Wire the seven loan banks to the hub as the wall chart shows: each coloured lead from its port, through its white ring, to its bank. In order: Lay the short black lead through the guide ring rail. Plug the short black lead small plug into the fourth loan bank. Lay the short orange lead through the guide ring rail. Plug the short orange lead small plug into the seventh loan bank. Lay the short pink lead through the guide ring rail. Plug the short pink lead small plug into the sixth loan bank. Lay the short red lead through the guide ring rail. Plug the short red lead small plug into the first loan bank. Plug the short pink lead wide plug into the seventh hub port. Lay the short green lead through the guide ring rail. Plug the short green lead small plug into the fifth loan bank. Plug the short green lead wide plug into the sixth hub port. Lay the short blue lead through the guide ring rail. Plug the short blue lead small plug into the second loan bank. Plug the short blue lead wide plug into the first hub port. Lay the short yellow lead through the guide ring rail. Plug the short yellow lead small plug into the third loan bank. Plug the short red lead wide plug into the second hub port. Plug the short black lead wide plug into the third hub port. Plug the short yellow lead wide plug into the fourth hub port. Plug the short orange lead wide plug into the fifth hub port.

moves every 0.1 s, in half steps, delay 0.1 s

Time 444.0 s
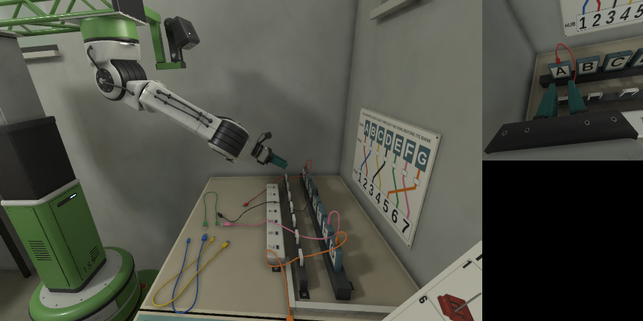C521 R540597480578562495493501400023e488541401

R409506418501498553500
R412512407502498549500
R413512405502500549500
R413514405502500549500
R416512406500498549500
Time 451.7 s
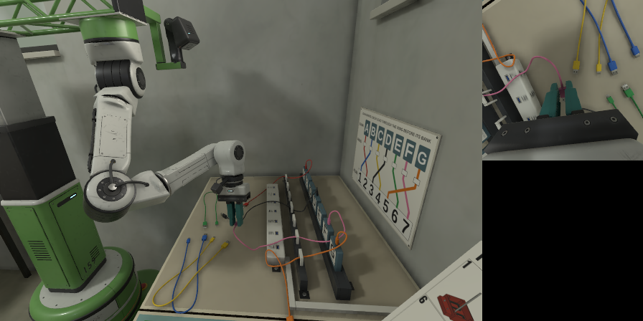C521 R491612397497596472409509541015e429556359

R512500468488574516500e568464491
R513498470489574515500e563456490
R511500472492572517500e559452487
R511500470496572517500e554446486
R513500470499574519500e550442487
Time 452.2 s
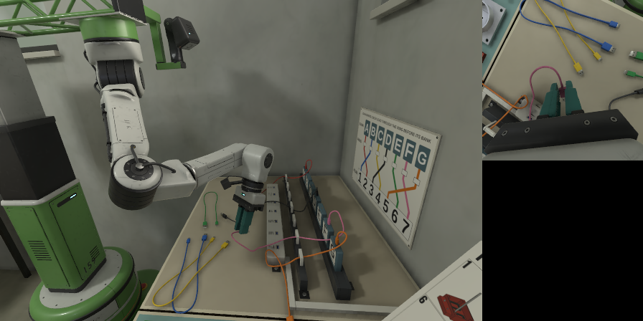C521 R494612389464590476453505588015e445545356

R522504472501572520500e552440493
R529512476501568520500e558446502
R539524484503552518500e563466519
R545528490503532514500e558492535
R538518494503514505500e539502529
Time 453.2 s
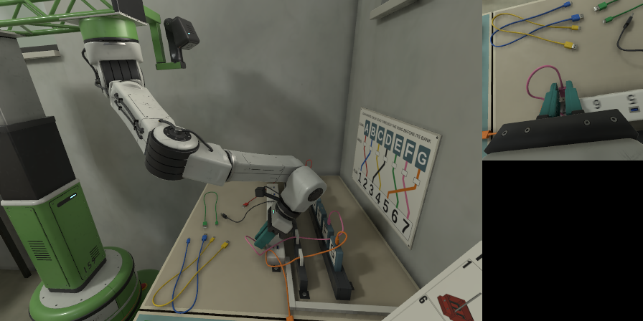C521 R507616382446584506511499599015e462534360

R524494496498500486500
R518498497497500488500
hold
R504500499
R502500500
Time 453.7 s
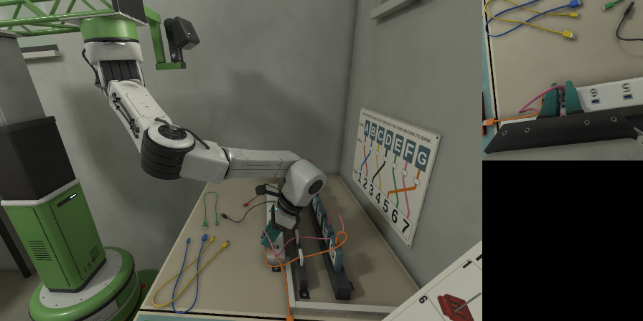C521 R511616382453588505511500599015e461533359

hold
hold
R498484500501500498492
R496470499502500493493
R509472496507500486493
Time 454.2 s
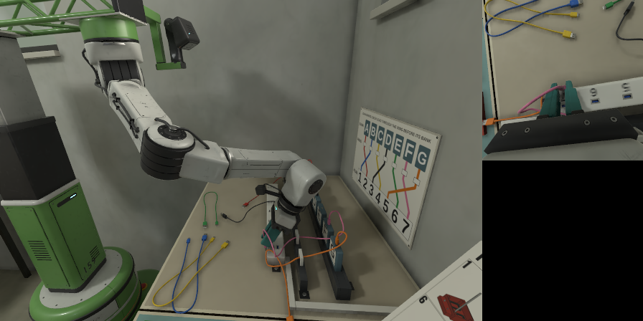C521 R511614382454589506511500599015e459532357

R527486493513500480500
R539496492516500475500e480498487
R537502492514500476500
R524512496508498483500
R510520498
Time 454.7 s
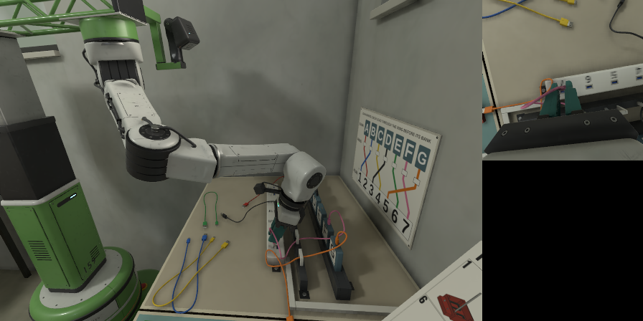C521 R519611380471594515510487599014e455533354

R500516500
hold
hold
R498508499
R493506498
R491504498500502500500
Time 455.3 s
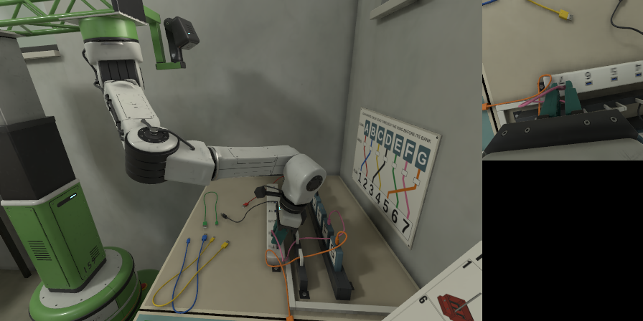C521 R519612380472595516509486599014e454533354

R491504496
R495504495
R496502493
R496502493
hold
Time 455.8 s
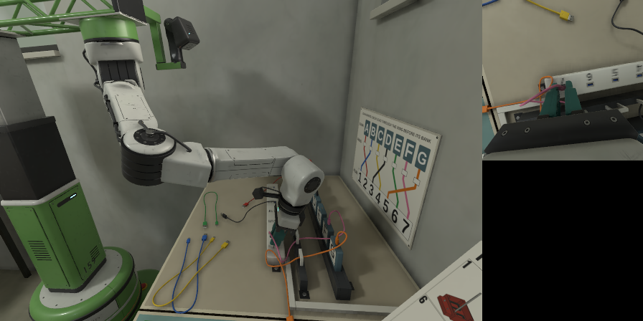C521 R518613379473595517510485598014e453534354

hold
R498504499499496504500
R498504499498492507500
R500506500496500509500
R500506500494510510500
R500506500493506514500
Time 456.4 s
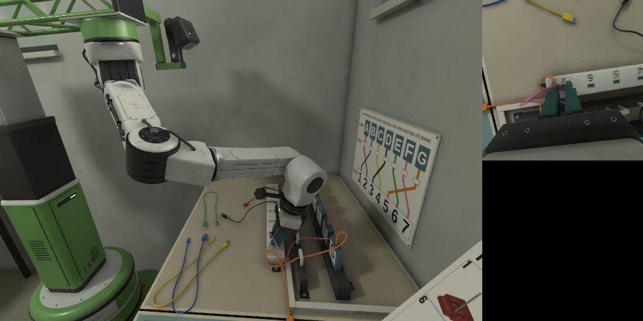C521 R518613379468593516509486599014e456533355

R502506501490498519500
R502508501487498522500
R503508503487504522500
R504510501488504519500
R504510501491502515500
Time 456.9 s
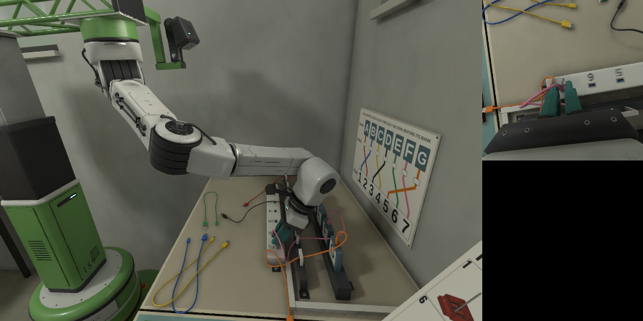C521 R519613380452587509513496599014e468532364

hold
R500510500498500500500
hold
hold
hold
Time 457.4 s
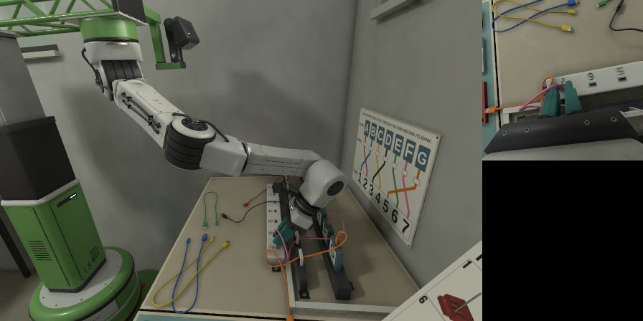C521 R520613380447585507513499599014e471532367

R500512500
R500514500
R500518500
R498518500
R496520501
R496522501
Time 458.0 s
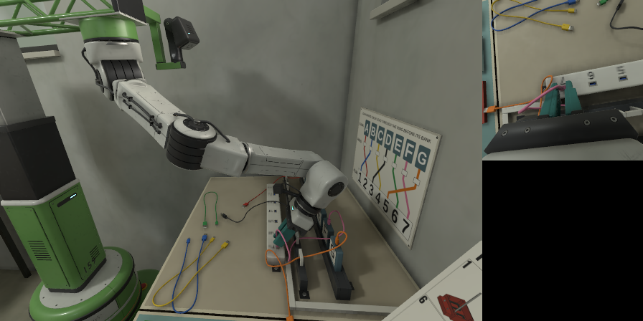C521 R520614380447585507512499599014e472533367

R496524499
R496526499
hold
R494516500
R494510500
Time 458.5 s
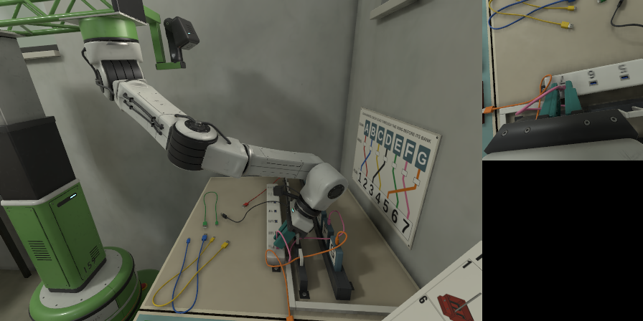C521 R520616380447585507513499599014e472533368

R494504500e496496493
R494502500
hold
hold
R500500500500500500500
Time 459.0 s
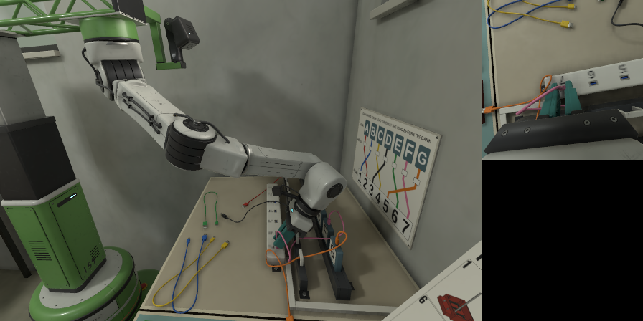C521 R520616380449586507513499599014e471533367

hold
hold
hold
R500500500500500500510
R500500500500500500509
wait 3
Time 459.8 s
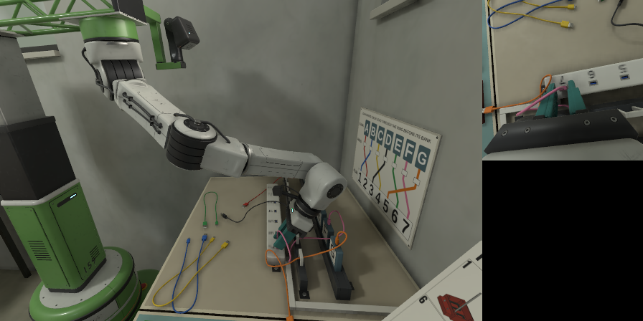C521 R520616380448585507513499599023e471533367

hold
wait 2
R514472497498500500497
R528444495500498498500
R538418494498488484500
R531408500498478468500e469444444
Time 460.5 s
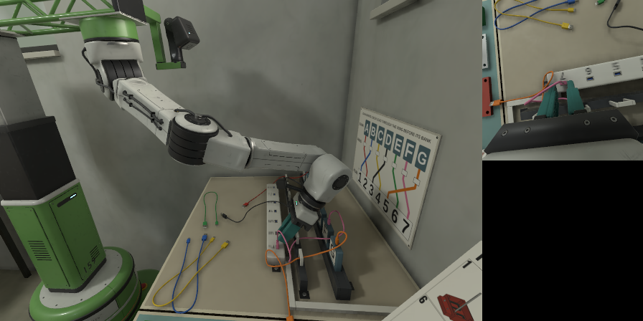C521 R525606379452588505509500600020e472528365

R507420513500470459500
R481446530502462458500
R455470549506456459500
R431486567509448463500
R413500580510438468500e411518459
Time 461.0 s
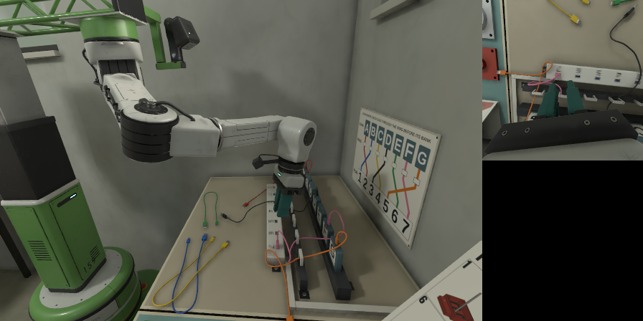C521 R519593388487599496473500596020e452522349

R408508586511432477500e430510470
R412512583509428487500
R415516580507426496500
R418520575504426499500
R419520572500426500500
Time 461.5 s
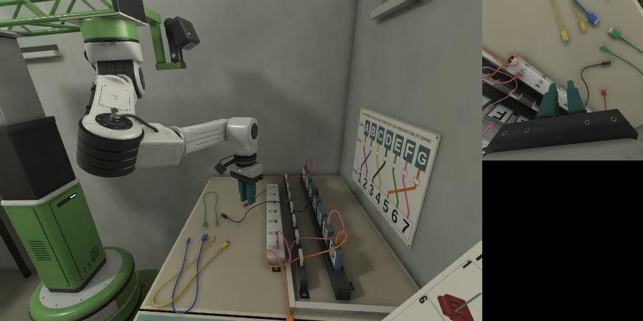C521 R496596409501600500421500561020e441524345

R421520572500426502500
R422520574500426502500
R435518560500440502500
R460512535500466500500
R480508518500484500500
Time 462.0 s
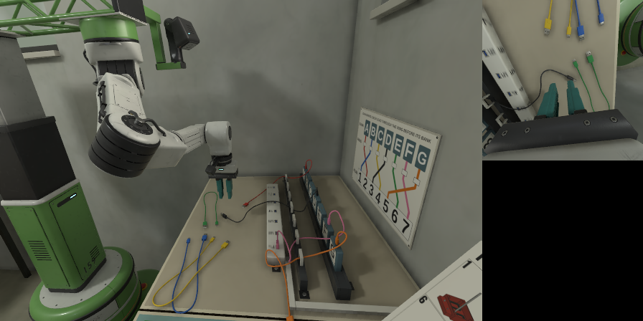C521 R480601425500600500401500510020e447526347

R485510512500490500500e470556510
R487510512500490500500e419628529
R488506511500492500500e388668556
R490504511500492500500e405642566
R488504509500492500500e431600561
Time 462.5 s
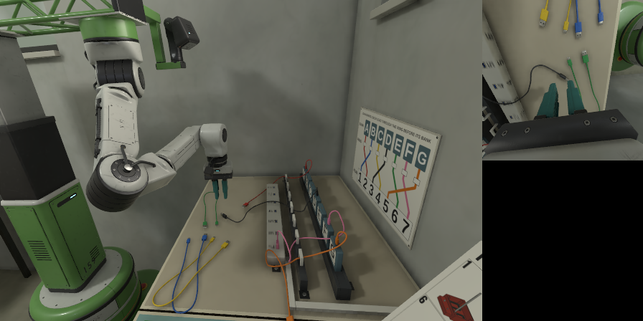C521 R476603428500600501400500501020e429554357

R488506509498490500500e450572554
R488506511498490500500e461556549
R488506511500490500500e468544543
R483510515500488500500e472536534
R467524531500480500500e487514514
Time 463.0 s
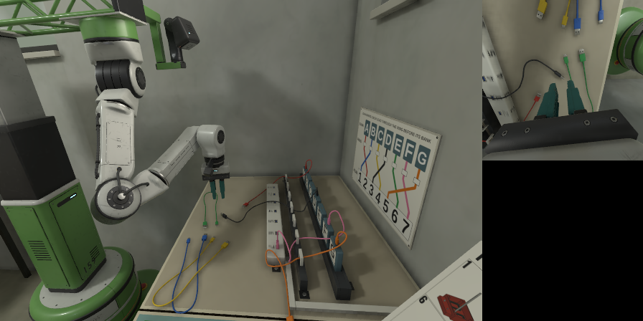C521 R473604431500600501400500493020e420566367

R455536541498474500500e516482483
R468526529500482500500e523476478
R488510509500494500500
hold
hold
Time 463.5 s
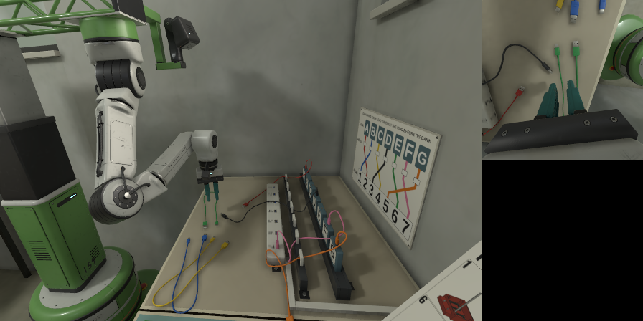C521 R467610437500600500402500480020e421566367

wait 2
R502538508500502500492e520486489
R506572515500506500500e523490492
R505558511
R501524506
R500520502
